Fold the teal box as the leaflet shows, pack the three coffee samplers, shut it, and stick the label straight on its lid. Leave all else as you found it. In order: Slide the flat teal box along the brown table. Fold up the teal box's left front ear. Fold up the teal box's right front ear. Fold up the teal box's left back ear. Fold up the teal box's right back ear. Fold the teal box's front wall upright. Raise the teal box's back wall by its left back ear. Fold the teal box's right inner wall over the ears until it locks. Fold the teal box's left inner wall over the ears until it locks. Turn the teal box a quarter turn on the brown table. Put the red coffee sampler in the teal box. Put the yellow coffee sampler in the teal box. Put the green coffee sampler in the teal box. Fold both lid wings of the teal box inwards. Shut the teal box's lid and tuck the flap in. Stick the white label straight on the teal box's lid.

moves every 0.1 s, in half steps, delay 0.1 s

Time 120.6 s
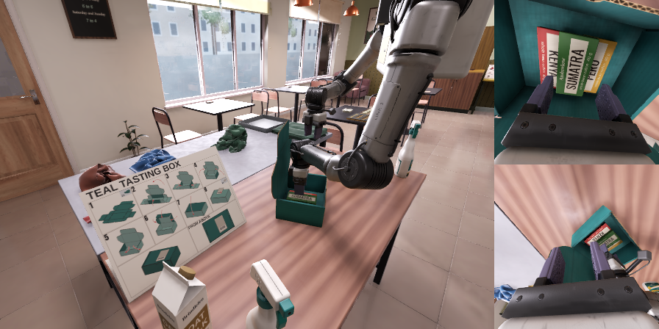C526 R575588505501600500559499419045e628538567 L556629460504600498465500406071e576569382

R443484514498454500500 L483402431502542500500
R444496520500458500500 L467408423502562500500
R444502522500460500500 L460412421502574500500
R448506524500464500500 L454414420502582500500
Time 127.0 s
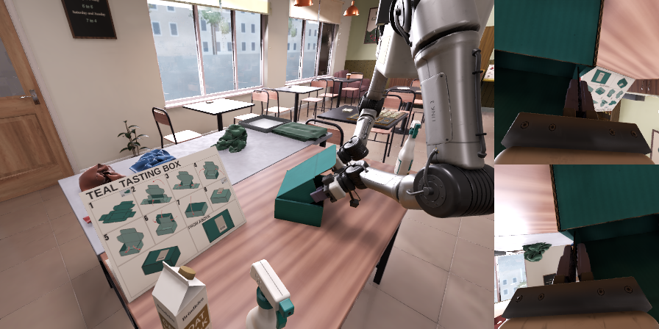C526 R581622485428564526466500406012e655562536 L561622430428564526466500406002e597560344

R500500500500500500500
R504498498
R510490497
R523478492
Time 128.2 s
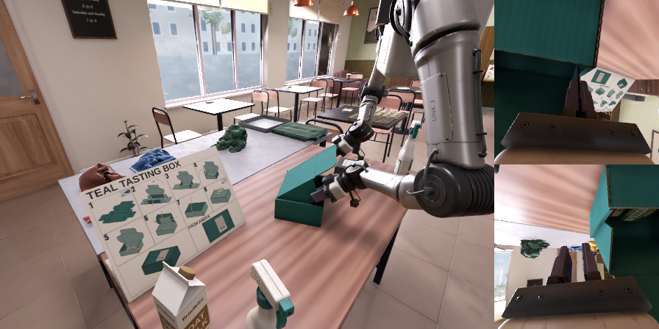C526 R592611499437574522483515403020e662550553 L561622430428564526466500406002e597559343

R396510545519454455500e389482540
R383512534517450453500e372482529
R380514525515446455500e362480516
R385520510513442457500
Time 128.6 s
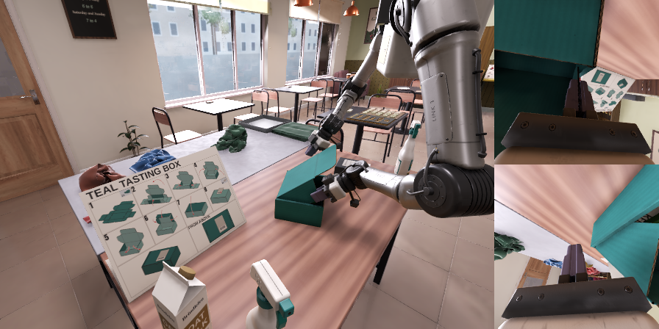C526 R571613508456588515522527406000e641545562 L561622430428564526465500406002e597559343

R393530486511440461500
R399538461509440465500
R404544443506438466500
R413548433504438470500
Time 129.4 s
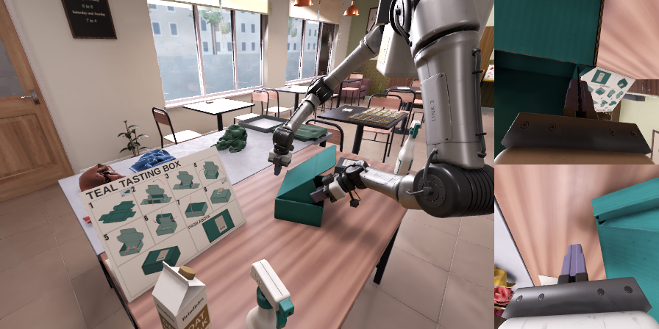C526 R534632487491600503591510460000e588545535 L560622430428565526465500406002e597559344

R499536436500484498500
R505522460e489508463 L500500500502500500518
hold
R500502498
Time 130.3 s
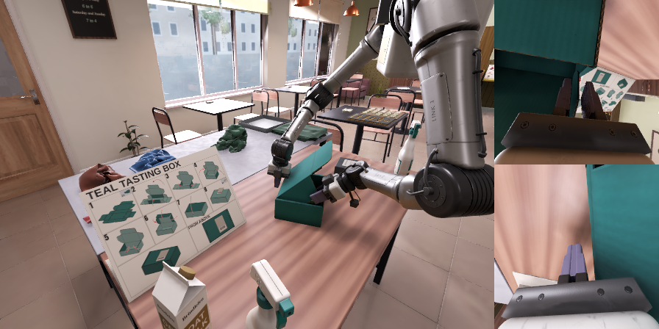C526 R534637477492600503594509466000e586547526 L560622430428564527465500406020e597559343

L527472492498500500500
L541456489498498498500
L557442492498498498540
L568432503500498498540e537486485
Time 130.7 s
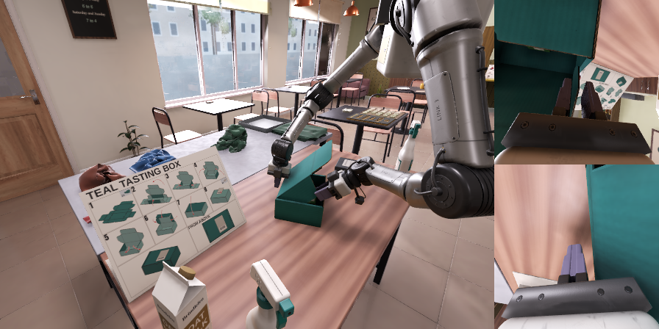C526 R534637477492600503594509466000e586547526 L567615429429565526466500406020e602557340

L575426515500500496540e542492497
L578424528498500496540e553498510
L575424538498500496540e560504524
L563424545498500498540e558508536
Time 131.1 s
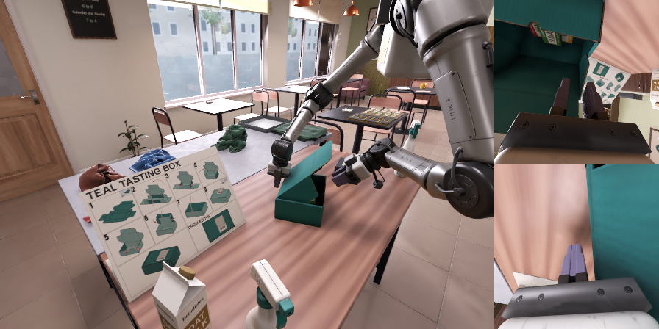C526 R534637477492600503594509466000e586547526 L580602431430567525466500406029e609556339

L538426555498500498532e549516550
L509428569498500496500e535526569
L485438573498500496500e520532578
L471452566500500496500e506532577
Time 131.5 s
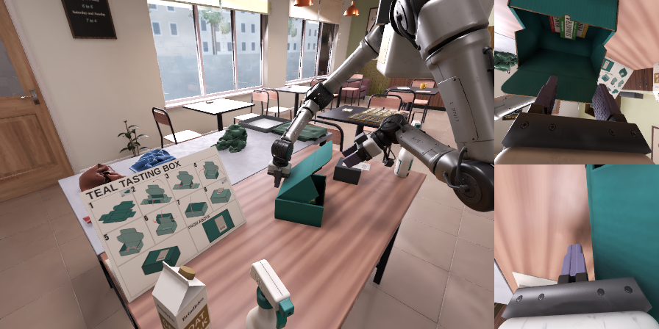C526 R534637477492600503594509466000e586547526 L588587442432569524466500406060e619559349

L470474548e496524560
L476492530500500498500
L485500515
hold
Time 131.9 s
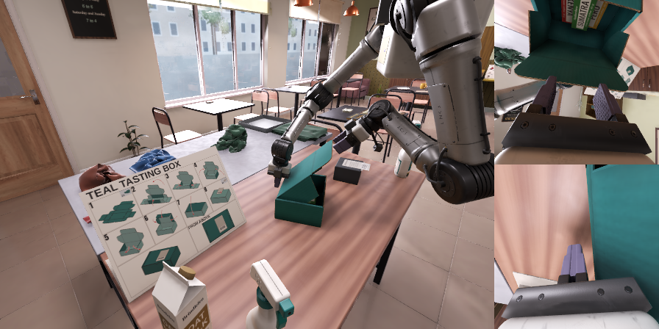C526 R534637477492600503594509466000e586547526 L583580453433570524466500406067e619564362

L498502500
hold
hold
hold
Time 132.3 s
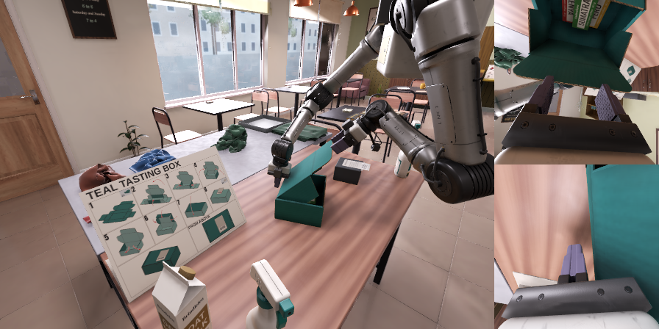C526 R534637477492600503594509466000e586547526 L582581453433571524466500406070e619564362

hold
R506496496 L488492503
R511490493 L478488504
L480496505
L492510501
R500500500 L500520498
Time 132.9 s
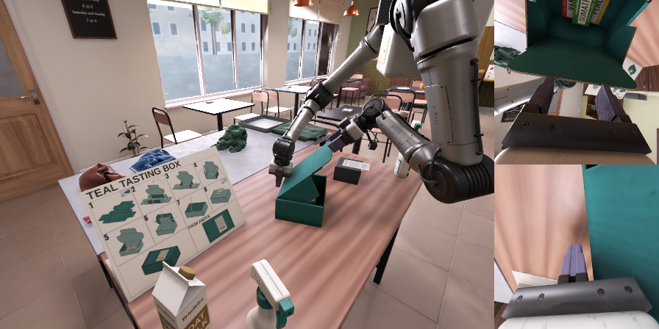C526 R535636476492600503594509466000e586547527 L579580454433571524466500406070e617565364

L504526496
L506534496
L508540495
L512546495e493498487
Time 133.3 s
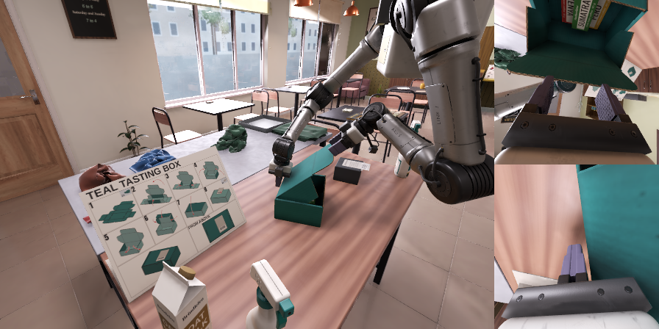C526 R535635477492600503594509466000e586547527 L580584454434571524466500406070e618564362

L512552495
R504502498 L506564496
R506504496 L500572498
R506506496 L490578501
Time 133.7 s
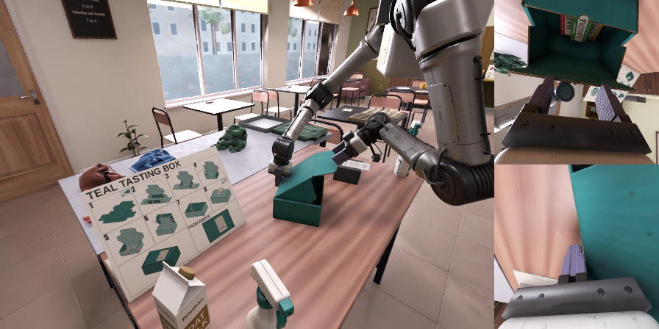C526 R534635477491600503594509466000e586547527 L584593452434571524466501406070e618563359

L482578505e475508508
R506510496 L473576508e471512514
L471570508e471512518
R508514497 L473560508
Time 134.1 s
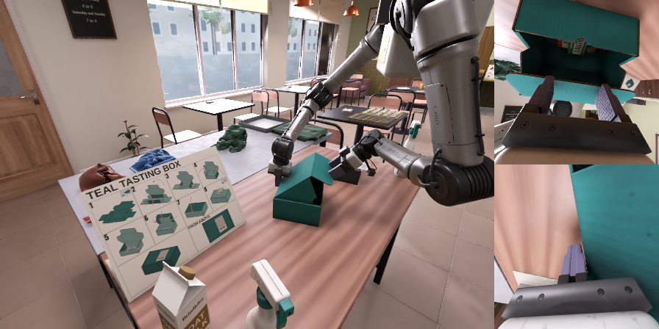C526 R534635477492600503594508466000e586547526 L582608453434571524466501406070e614565361

R508516497 L479546507
R508516497 L484538505
R508518497 L490534503
R508518497 L492530501
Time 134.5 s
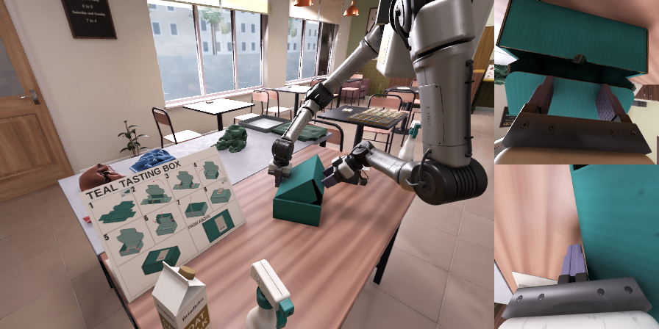C526 R534636477492600503594508466000e586547526 L578618455433571524466501406070e611566364

R508518497 L494522500
L496514500
hold
hold
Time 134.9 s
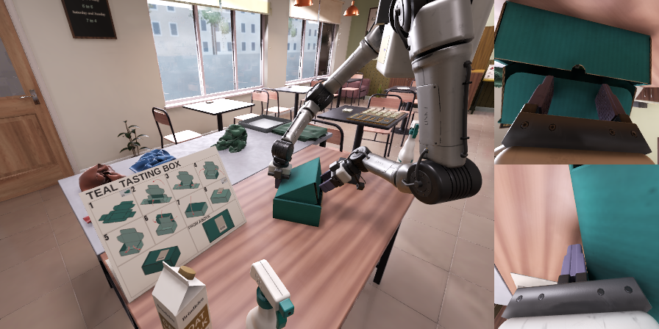C526 R534638477492600502594508466000e586548525 L577623455433571524466500406070e610567365

hold
R508514501 L498508500
R508516503 L498514502
R508520503 L500520502
R508522503502500502500 L506518500
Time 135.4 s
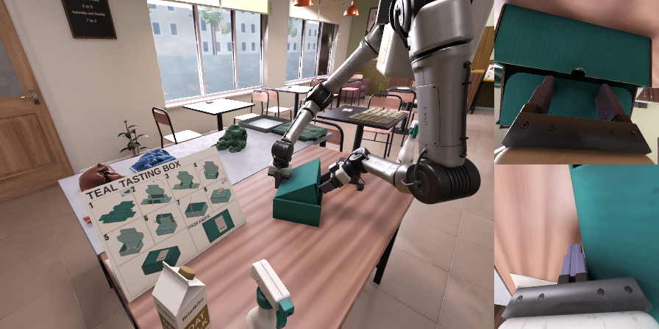C526 R534638477493600502594508466000e586548525 L576624455433571524466500406070e610567366

R506522502 L506514498
R506522502 L506508498500500500500
R504524502 L508502497
R502524502 L512496495
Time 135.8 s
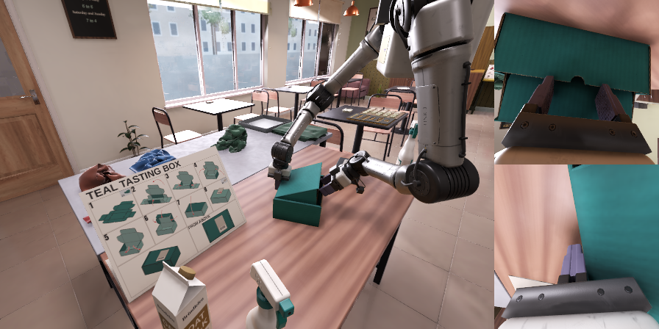C526 R534640477493600502594507466000e586548523 L577627455433571524466500406070e610567367

R500524504 L517490493
R498522504 L521484493
R498520504 L525482492e509496489
R498514504 L531482488
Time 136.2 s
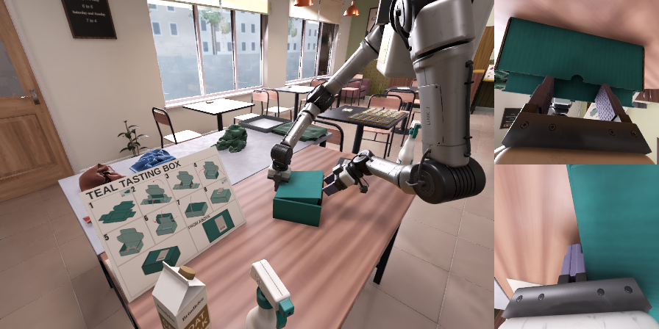C526 R534643477493600502594507466000e586549521 L581625454433571524466500406070e612566365

R498512504 L521488491
R498512504 L510494497
hold
hold
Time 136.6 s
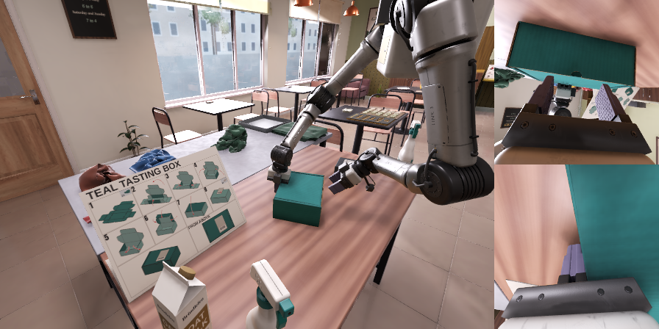C526 R534644477493600502594507466000e586550520 L585623452433571524466500406070e614566363

hold
R496492506 L502492498
R492474505 L504480498498500500495
R488440505 L504462500496504498500
R492412505500500502510 L498450504492508497500
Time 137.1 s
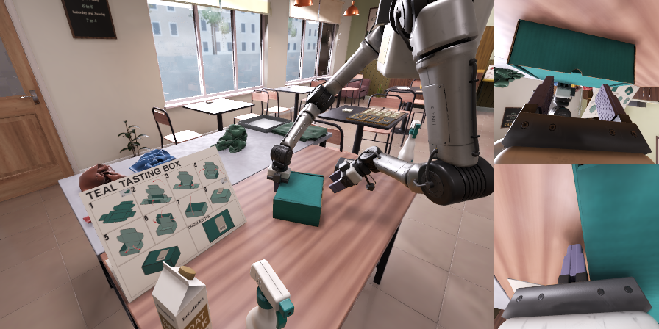C526 R533642478492600503594508466000e586549522 L585621452433571524466500406070e615565362

R503396508502502502500e493460570 L485442507484514495500
R525394510502502502500e501460574 L471440514477520490495
R553404514504502504500 L457442519471526488500
R577416520505504508517 L450446524469530486500e446518530
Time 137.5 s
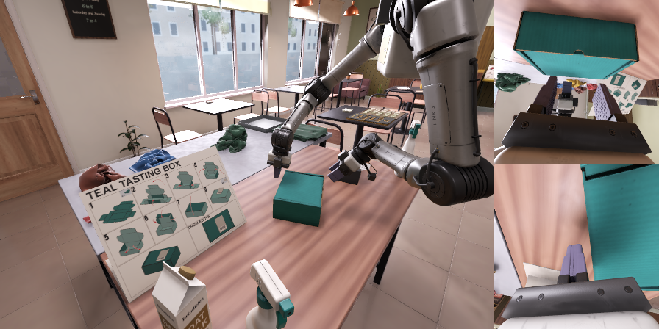C526 R534622479491599504593510465003e585542535 L583610453439576522457492410060e613565362

R596432525505504510500 L450450524469534486500e435520539
R604440528505506510500 L446454526469536484491e431518545
R612446530507506511500 L446464526471538484500e426516549
R616452531507506511518 L446474526471540482500
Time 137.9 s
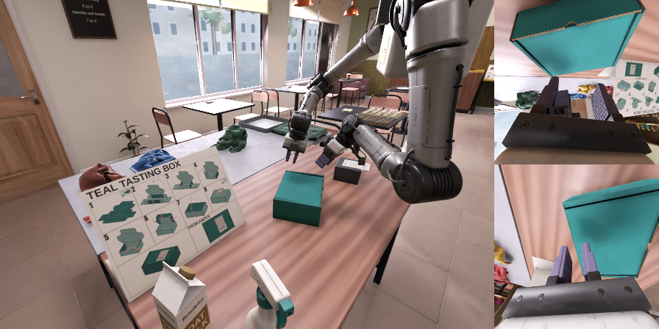C526 R552607484484598508591518463020e594538550 L572599458452586517436480426051e601569369

R618462529507506513500 L444486524473540482500
R620470529507506513500 L444492526475540480500
R622480531507506513500 L444500526477542480500
R624490531507506513500 L444504526480542478494
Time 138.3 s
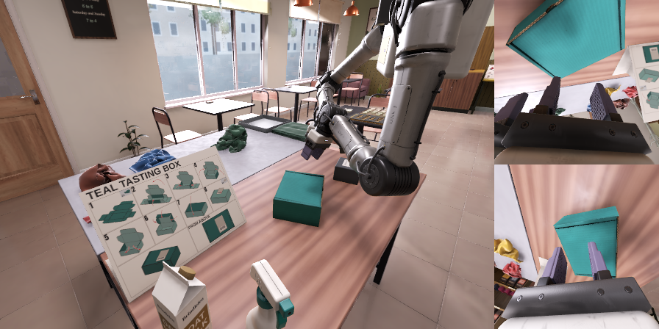C526 R575598490475596513588528461038e609538561 L561595463468594512416478451051e585571379

R626496531507506513500e590500529 L444510524482542479500
R626498531507506513511e590496525 L446516524482542477500
R622504533507506513500e593494521 L446528524486544477500
R622514531507506513500e595494517 L446538526488544477494
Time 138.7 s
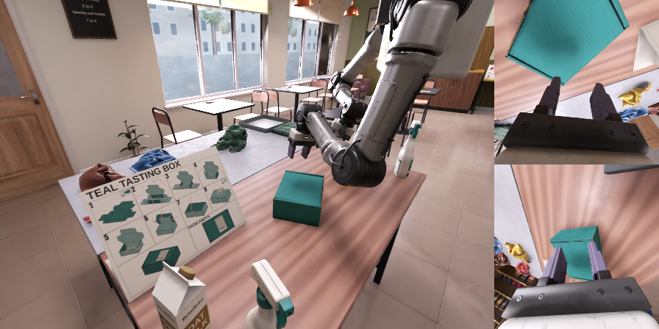C526 R600597496467593519583538459038e627538567 L550597468486599505403487481047e570568387

R618526529507504515500e602492509 L448546524490542477500
R618536529507504515519e612490504 L448550524492540477500
R616544531507504513500e602490499 L452554523494538477500
R612550528505504512500e597490493 L457554519495536480500
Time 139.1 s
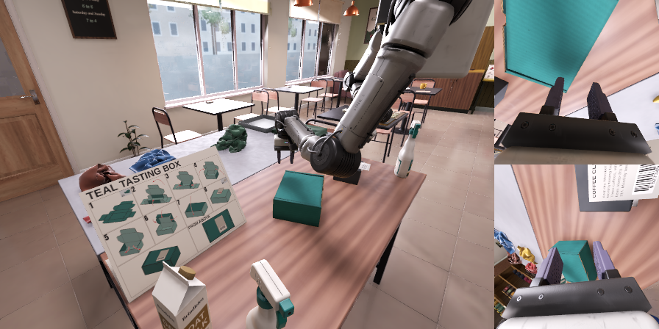C526 R624601503459588524577548458057e648537569 L539606474503600499401503512041e558564395

R602556528505504512500e575494487 L465546515497528482500
R592560525503504510500 L475534510499520488500
R567564517503504508500 L486520505500510494500
R543566509 L494506504500504498500
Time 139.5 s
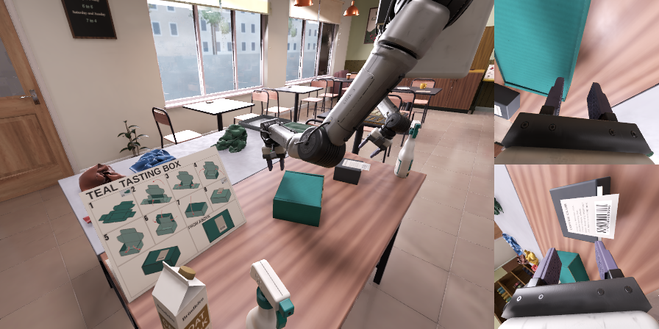C526 R646612508453583529571555457058e664535567 L532616477516599495407517531041e551560403

R520556503
R506542502500500500500 L500500500
R500522502
R500508500
